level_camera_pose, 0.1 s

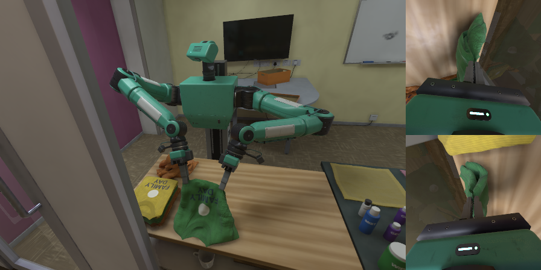R -104 511 574, 14 84 -53, 24 49 84, 5. L 36 508 528, -41 83 -39, -24 -51 -83, 2. Base. Camera 1458, -3 48 88, 100 7 0
R474628393514584447524549584005 L509627382459583461476449417002 B500500500

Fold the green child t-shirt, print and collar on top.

R475632398514584447524549584000 L510631387459583461476449417000
